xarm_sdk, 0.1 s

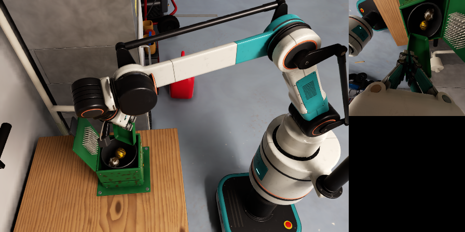R 676 42 301, -21 -40 -89, 88 -47 0, 2. Camera 578 556 968, -5 -62 -78, -100 8 0
arm.set_servo_cartesian([676.4, 41.8, 300.8, 179.8, 26.8, 61.7])
arm.set_gripper_position(13)

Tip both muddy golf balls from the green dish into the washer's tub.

arm.set_servo_cartesian([676.6, 41.6, 301.0, 179.8, 26.8, 61.6])
arm.set_gripper_position(0)
